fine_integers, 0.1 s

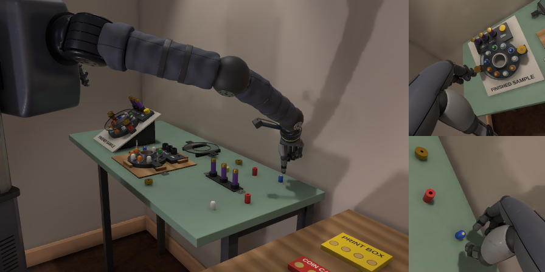R 594 -529 57, 0 0 -100, 97 26 0, 12, tips 15 28 124, 15 66 125, 7 43 74, -10 40 66, -21 39 60. L 461 315 273, 1 0 -100, -99 17 -1, 96, tips 15 12 123, 21 -106 124, 4 -106 125, -13 -107 122, -28 -104 102. Base. Camera -576 -920 526, 82 49 -29, 52 -86 1
59367,-52897,5706,19121,24919,17,1180,1508,2773,12395,1536,6566,12546,654,4340,7404,-1027,4011,6598,-2143,3923,5970,46102,31500,27338,-20223,23993,-69,9600,1511,1200,12309,2107,-10567,12423,401,-10622,12529,-1251,-10689,12155,-2812,-10439,10221,0,0,0

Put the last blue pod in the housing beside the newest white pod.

59453,-52614,5190,19111,24894,-12,1370,1508,2573,12395,1536,6766,12546,567,4354,7400,-1038,4022,6615,-2118,3917,5968,46117,31496,27338,-20221,23993,-70,9600,1511,1200,12309,2107,-10567,12423,401,-10621,12529,-1251,-10689,12155,-2812,-10439,10221,3,-1,3
